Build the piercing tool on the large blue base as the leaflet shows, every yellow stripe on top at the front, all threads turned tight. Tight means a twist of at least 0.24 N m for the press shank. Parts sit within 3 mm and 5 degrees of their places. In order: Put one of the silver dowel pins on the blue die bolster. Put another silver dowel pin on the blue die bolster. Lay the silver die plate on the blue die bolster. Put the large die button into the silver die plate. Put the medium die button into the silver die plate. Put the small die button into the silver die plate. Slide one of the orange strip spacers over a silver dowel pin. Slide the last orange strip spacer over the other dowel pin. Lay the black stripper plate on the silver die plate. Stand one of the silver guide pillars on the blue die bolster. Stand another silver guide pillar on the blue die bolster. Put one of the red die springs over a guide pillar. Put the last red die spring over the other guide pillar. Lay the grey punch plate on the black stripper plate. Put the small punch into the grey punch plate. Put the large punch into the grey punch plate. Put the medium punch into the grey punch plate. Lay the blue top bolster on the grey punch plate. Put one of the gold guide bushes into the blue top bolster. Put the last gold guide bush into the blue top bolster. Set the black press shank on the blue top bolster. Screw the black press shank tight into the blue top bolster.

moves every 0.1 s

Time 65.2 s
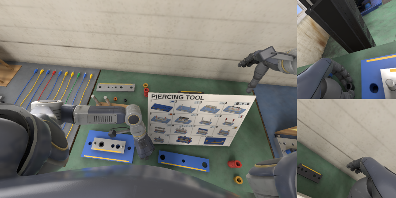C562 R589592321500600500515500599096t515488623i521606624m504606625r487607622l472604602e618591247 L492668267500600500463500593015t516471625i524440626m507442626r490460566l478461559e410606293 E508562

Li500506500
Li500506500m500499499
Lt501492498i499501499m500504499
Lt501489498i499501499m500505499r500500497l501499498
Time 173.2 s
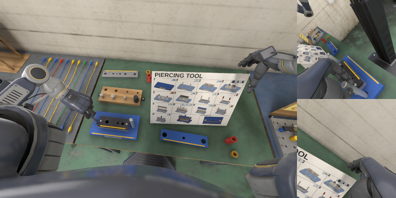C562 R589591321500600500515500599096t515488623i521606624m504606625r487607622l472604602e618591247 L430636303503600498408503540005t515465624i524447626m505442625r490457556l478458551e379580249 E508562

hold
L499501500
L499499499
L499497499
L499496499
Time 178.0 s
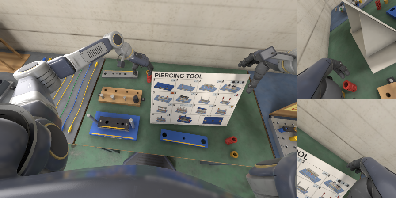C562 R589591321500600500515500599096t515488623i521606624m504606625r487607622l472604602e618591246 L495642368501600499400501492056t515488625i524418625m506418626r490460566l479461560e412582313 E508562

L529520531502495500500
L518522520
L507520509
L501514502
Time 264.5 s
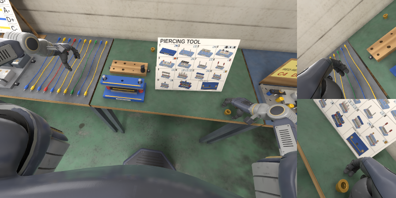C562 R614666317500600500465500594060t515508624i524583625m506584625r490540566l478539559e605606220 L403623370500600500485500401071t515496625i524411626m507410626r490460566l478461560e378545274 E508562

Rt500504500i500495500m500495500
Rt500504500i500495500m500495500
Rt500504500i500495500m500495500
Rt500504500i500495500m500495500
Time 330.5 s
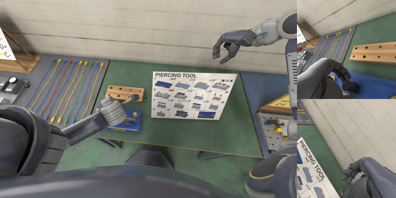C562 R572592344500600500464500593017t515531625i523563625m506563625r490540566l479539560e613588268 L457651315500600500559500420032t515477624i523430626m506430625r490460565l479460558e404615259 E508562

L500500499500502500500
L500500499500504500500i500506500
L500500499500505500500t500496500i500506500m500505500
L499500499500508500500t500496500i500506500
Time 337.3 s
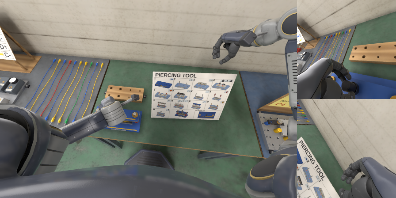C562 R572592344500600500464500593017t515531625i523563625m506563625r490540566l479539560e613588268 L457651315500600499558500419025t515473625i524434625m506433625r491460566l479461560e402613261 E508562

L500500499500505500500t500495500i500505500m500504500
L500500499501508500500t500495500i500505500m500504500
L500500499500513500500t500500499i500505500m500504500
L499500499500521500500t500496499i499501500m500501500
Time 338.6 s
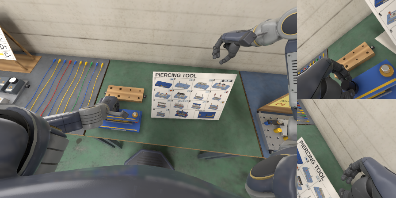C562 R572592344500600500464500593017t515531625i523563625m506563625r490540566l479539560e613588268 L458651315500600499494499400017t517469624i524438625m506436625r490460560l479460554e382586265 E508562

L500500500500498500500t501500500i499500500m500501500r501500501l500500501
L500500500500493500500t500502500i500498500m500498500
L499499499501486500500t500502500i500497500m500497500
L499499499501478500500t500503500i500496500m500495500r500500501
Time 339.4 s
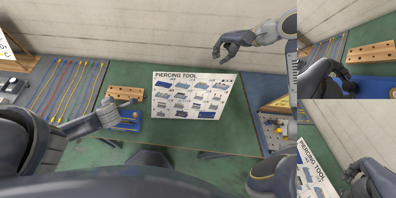C562 R572592344500600500464500593017t515531625i523563625m506563625r490540566l479539560e613588268 L457651315501600500552500414032t516477624i524430625m506430625r490460564l479460557e399610261 E508562

Lt499500500r500500502l500500502
L500500498500498500500r500500502
hold
hold
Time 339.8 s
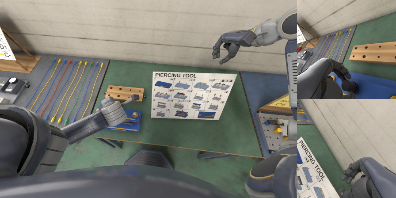C562 R572592344500600500464500593017t515531625i523563625m506563625r490540566l479539560e613588268 L457651315500600500559500420033t515477624i524430625m506430625r490460566l478460559e403614261 E508562

hold
L500499499500502500500t500496500i500504500m500504500
L500499500500503500500t500495500i500505500m500505500
L499500499500504500500i500505500
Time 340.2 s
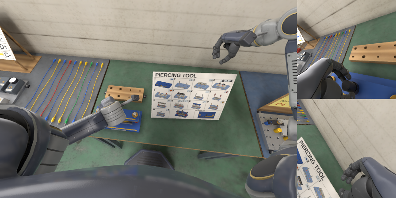C562 R572592344500600500464500593017t515531625i523563625m506563625r490540566l479539560e613588268 L457651315500600500558500418027t515474624i524433625m506433625r490460566l478460559e402613261 E508562

L499500499500506500500t500496500i500505500m500505500
L499500499500511500500t500496500i500505500m500505500
L500500499500517500500t500501500i500505500m500505500
L499499499500526500500t500499500i500501500m500501500
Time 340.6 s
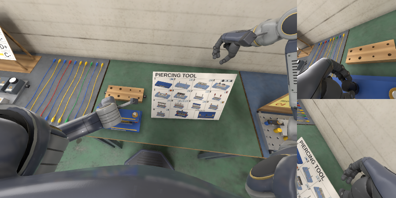C562 R572592344500600500464500593017t515531625i523563625m506563625r490540566l479539560e613588268 L457651315500600500543500410020t516472625i524438626m506437626r490460566l478460559e396607262 E508562

L499500499500533500500t500493498i499502499m500501499r500500499
L500500498500532499500t500486496i499504498m500503498r500500497l501500498
L500499498500527499500t500484496i499506498m500505498
L500499499501516499500i499507498r500500497l501500497
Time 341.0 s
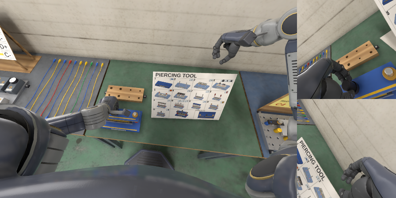C562 R572592344500600500464500593017t515531625i523563625m506563625r490540566l479539560e613588268 L458651315500600500498500400018t516470624i524437625m506438625r490460564l479460558e383588264 E508562

Li499508498m500506498r500500497
Lr500500497l500500498
L500499499500500500500r500500497l500500498
hold
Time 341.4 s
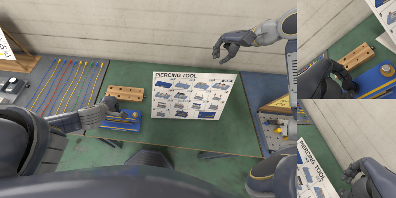C562 R572592344500600500464500593017t515531625i523563625m506563625r490540566l479539560e613588268 L457651315500600500494500400018t516470624i524438626m506438625r490460560l479460555e382586263 E508562

Lt500490497i499506498m500504498l500500499
L500499499500498500500t500497499i500502499m500502499r500500501
L500499499500495500500t500501500i500499500m500499500l500500501
L500499499500490500500t500502500i500498500m500498500e508515502
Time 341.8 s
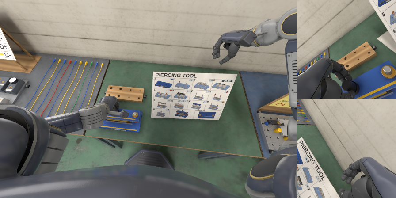C562 R572592344500600500464500593017t515531625i523563625m506563625r490540566l479539560e613588268 L457651315500600500499500400021t516472624i525437625m506437625r490460561l479460554e382587263 E508562

L500499499500483500500t500503500i500496500m500497500
L501500499500473500500t500504500i500496500m500496500
L500500499500465501500t500505500i500494500m500494500r500500502l500500502
L500500499500465501500t500502500i499496500r500499503
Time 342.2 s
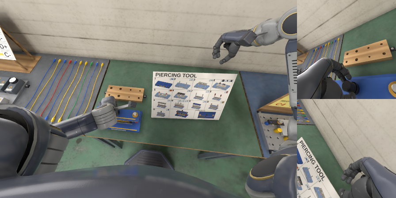C562 R572592344500600500464500593017t515531625i523563625m506563625r490540566l479539560e613588268 L458651315500600500541500409031t515477624i524431625m506431625r490460562l478460556e393603262 E508562

L501500498499471500500r500499504l500500503
L500500498499483500500r500500502
Lr500500502
Ll500500501
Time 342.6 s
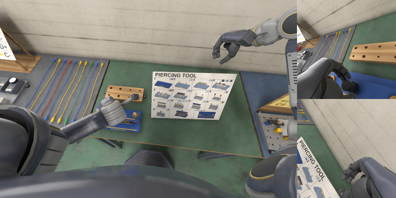C562 R572592344500600500464500593017t515531625i523563625m506563625r490540566l479539560e613588268 L457651315500600499559499420032t516477624i524430625m506430625r490460565l478460558e403614261 E508562

hold
Ll501501501
hold
Lt499495500i500505500m500505500
L500500499501502500500
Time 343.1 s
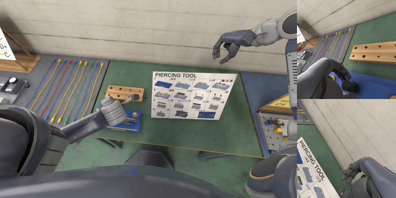C562 R572592344500600500464500593017t515531625i523563625m506563625r490540566l479539560e613588268 L457651315500600499559499419027t515474624i524432626m506432625r491460566l479461559e403614261 E508562

L500500499501504500500t500495500i500505500m500505500
L500499499500505500500t500495500i500505500m500505500
L499499499500508500500i500505500m500505500
L499500499501514500500t500501500i500506500m500501500
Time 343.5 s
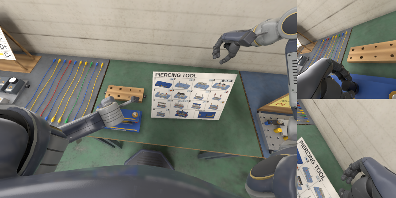C562 R572592344500600500464500593017t515531625i523563625m506563625r490540566l479539560e613588268 L458651315500600500550500413020t515472625i524437626m506437626r491460566l479461559e400611262 E508562

L499500499501522500500t500495498i500502499m500502499
L500500498500530500500t500488496i499503498m500504498r500500498l500499498
L500500498500533500500t500483495i499505497m500506497r500500497l500500497
L499499499500530500500t500485496i499506498
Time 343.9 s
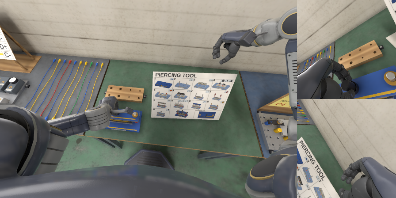C562 R572592344500600500464500593017t515531625i523563625m506563625r490540566l479539560e613588268 L458651315499600500508500400018t516470624i524437625m506437625r491460563l479461557e386594264 E508562

L499499499500522499500r500500497l501500498
Lr500500497l501499498
L500499499500502500500t499487496l501499498
Lr499500497l500500498
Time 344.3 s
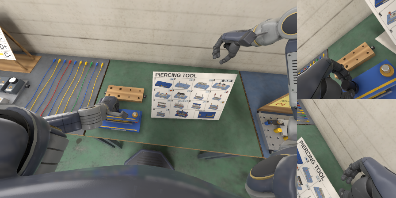C562 R572592344500600500464500593017t515531625i523563625m506563625r490540566l479539560e613588268 L458651315500600500494500400018t516470624i524437625m507436625r491460560l479460555e381585264 E508562

hold
Lt499493498i499503499m500504499r500500499l500500499
L500499499500497500500t501500500i500499500m500501500r501500501l500500501
L500499499500492500500t500501500i500498500m500498500
L500499499501487500500t500502500i500497500m500497500
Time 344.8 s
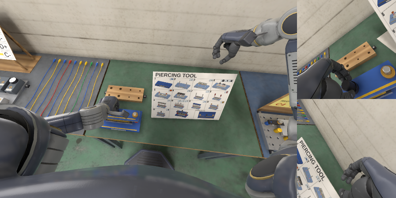C562 R572592344500600500464500593017t515531625i523563625m506563625r490540566l479539560e613588268 L458651315500600500500500400021t516471624i524436625m507435625r491460560l479460554e383588264 E508562

L500499499501478500500t500503500i500496500m500496500
L499500500500468500500t500505500i500495500m500496500r499500502l501500501
L499500500500465500500t499504500i500496500m500497500l500500502
L500499499500468500500m500498500l500500503
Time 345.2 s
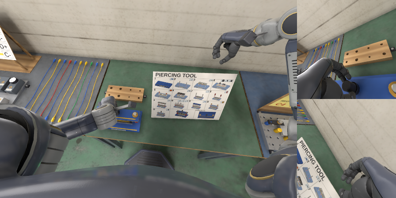C562 R572592344500600500464500593017t515531625i523563625m506563625r490540566l479539560e613588268 L457651315501600501541500409030t516476624i524431625m507431625r490460562l479460556e395606261 E508562

L500500498500477500500r500500502
L500500498500489501500r500500502l500500502
Lr500500502l500500502
L499500499500500500500r500500502
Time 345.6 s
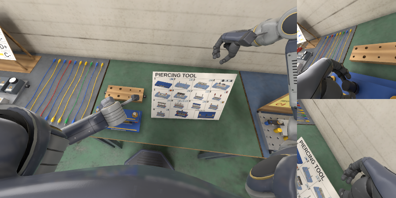C562 R572592344500600500464500593017t515531625i523563625m506563625r490540566l479539560e613588268 L457651315500600501559501420032t515477624i524430625m507430625r490460564l479461558e403614261 E508562

Lr500500502
hold
L500500499500501500500t500495500i500505500m500505500
L500500499500502500500
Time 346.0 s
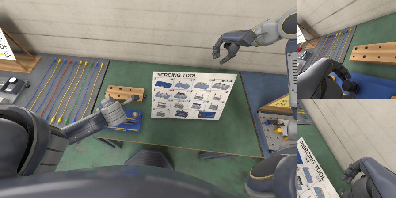C562 R572592344500600500464500593017t515531625i523563625m506563625r490540566l479539560e613588268 L457651315500600500559500419030t515476624i524431625m507431625r490460566l478460559e403613261 E508562

L500499499500504500500i500505500m500505500
L500499499499505500500t499496500i500505500m500505500
L500500499499508500500t499496500i500505500m500505500
L500500500500514500500t499501500i500505500m500506500
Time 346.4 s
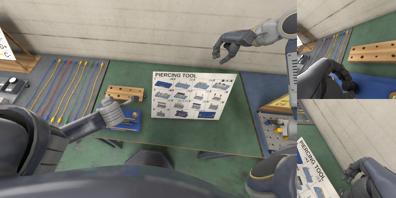C562 R572592344500600500464500593017t515531625i523563625m506563625r490540566l479539560e613588268 L458651315500600500552500415020t515472625i524437626m507437626r490460566l479460559e400611261 E508562

L499500499500522500500t500496499i499501499m500502499
L500500499500530499500t501490497i499502499m499503498r500499498l500500498
L500500498500533499500t501484495i499504498m499505497r500500497
L500500498500530500500i499506498l501500497
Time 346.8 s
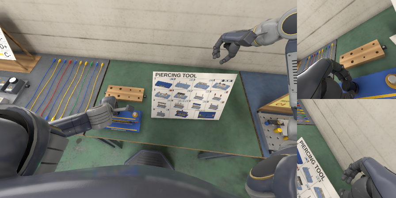C562 R572592344500600500464500593017t515531625i523563625m506563625r490540566l479539560e613588268 L458651315500600499513500401018t516471624i524438625m506438625r490460564l478460558e386595263 E508562

L500499499500521500500i499507498m500506498r500500497
L500499499500510499500t499487496r500500497l501499498
Lr500500497l500500498
Lr500500497l500500498
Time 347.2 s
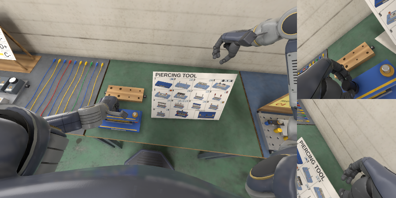C562 R572592344500600500464500593017t515531625i523563625m506563625r490540566l479539560e613588268 L458651315500600499493499400018t517470624i524438625m506438625r490460561l479460555e382586263 E508562

hold
L500499499500499500500t499493499i499503499m500503499r500500499
L500499499500497500500t501500500i500501500m500501500r500500501l500500501
L500500499500493500500t500501500i500498500m500499500e505510502
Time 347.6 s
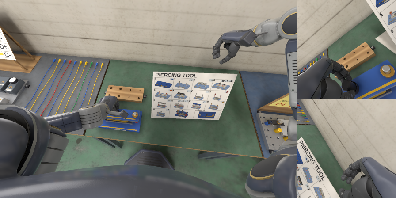C562 R572592344500600500464500593017t515531625i523563625m506563625r490540566l479539560e613588268 L458651315500600499496499400019t516471624i524437625m506438625r491460559l479460554e382587263 E508562

L500500499500487500500t500502500i500497500m500497500
L500500499501478500500t500503500i500496500m500496500
L500500499501468501500t500505500i500494500m500493500r500500502l500500501
L500499499500464501500t499504500r500500503l501501502
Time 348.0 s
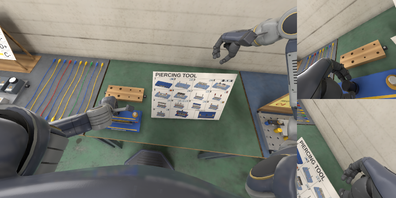C562 R572592344500600500464500593017t515531625i523563625m506563625r490540566l479539560e614588268 L458651315500600500528500404027t516475624i524433625m506433626r491460561l478460555e391601262 E508562

L500499499500467500500t499502500r500499503l500501504
L499500499500477501500r499499503l501501502
L499500498500489501500r500500502l500500502
Lr500500502
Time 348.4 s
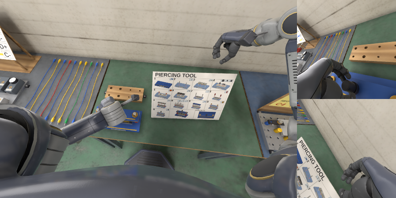C562 R572592344500600500464500593017t515531625i523563625m506563625r490540566l479539560e613588268 L457651315500600500559500419032t515477624i524430625m506429626r490460564l479461558e403614261 E508562

L499500499l500500501
hold
hold
L500500499500502500500t500496500i500504500m501505500
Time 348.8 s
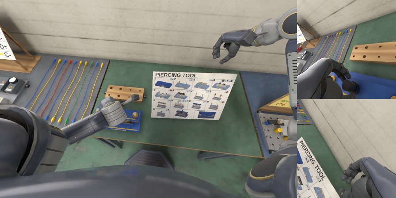C562 R572592344500600500464500593017t515531625i523563625m506563625r490540566l479539560e613588268 L457651315500600500559500420032t515477624i524430625m506429626r490460566l479461559e403614261 E508562

L500500500500503500500t500495500i500505500
L500499500500504500500m500506500
L500499499500506499500t500496500i500505500m500506500
L500500499500511499500t500501500i500505500m500506500
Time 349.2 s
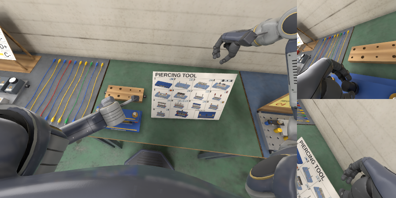C562 R572592344500600500464500593017t515531625i523563625m506563625r490540566l479539560e613588268 L458651315500600500554500416022t515473624i524435625m506436626r490460566l479461559e401612261 E508562

L500500499500517500500i500505500m500506500
L499500499500526500500i500505500m500500499
L500500498500533500500t500498500i500501500m500502499
L501500498500540500500t500491498i499502499m500504498r500500499
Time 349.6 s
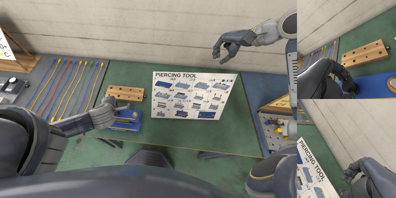C562 R572592344500600500464500593017t515531625i523563625m506563625r490540566l479539560e613588268 L458651315499600500519500402021t516474625i524439626m506438625r490460566l479461559e388597263 E508562

L501499498500544499500t500487497i499505498m500507498r500500497l501500497
L500499498500539499500t500485496i499507497m499508497
L500499498500529499500r500500497
L500498499500515499500r500500497l501500497
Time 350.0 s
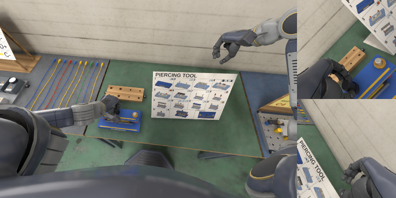C562 R572592344500600500464500593017t515531625i523563625m506563625r490540566l479539560e614588268 L458651315500600500464500407017t516471624i524439625m506439626r491460563l479461557e378572267 E508562

L500498499500505500500i498507498
Lt499489497i498506498m500507497r499500497
Lt499491498i499505499m501506498r499500497l500500498
Lt499494498i499504499m500504498r500500498
